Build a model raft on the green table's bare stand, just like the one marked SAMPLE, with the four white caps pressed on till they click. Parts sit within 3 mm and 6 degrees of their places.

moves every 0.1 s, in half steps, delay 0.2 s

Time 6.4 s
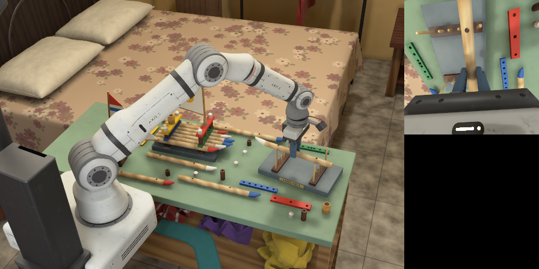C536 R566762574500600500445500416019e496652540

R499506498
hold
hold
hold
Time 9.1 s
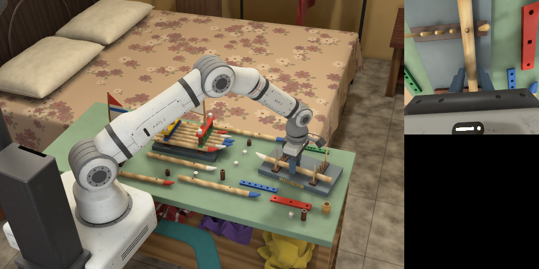C536 R567777573500600500446500416029e500661542

R500486500
R497462499
R480448481500498500500
R451448452500496500500
R429464429500494500508
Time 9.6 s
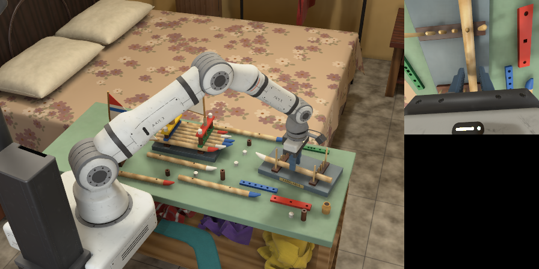C536 R564769571500600500447500415029e498655540

R418486419500494500500
R411502422498494501500
R406508431498494501500
R398510451500492500500
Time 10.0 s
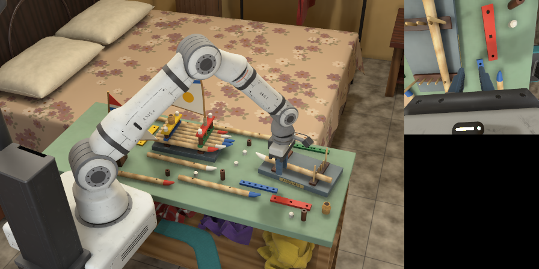C536 R548766556500600500450500413037e490639532

R389510475500492500500
R386510502498492501500
R387510528498492501500
R392512544501494502500
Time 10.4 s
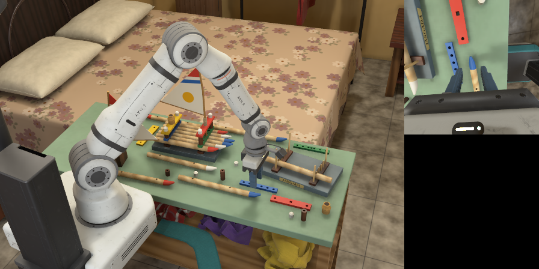C536 R524768550501600500456500410037e481629531

R398512552501494502500
R413512550
R433512540500496500500
R454512528
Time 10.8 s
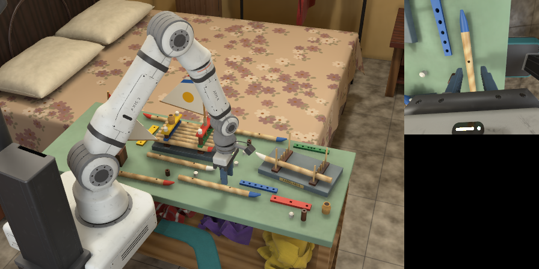C536 R503771560500600500459500409037e473626540

R471512518501498502500
R483510510
R491508504
R496506502
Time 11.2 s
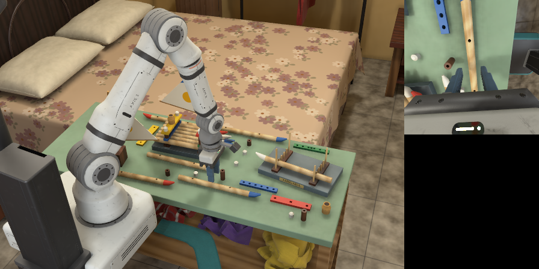C536 R495773565500600500461500408037e470627545

hold
hold
hold
R501518497
R502536495
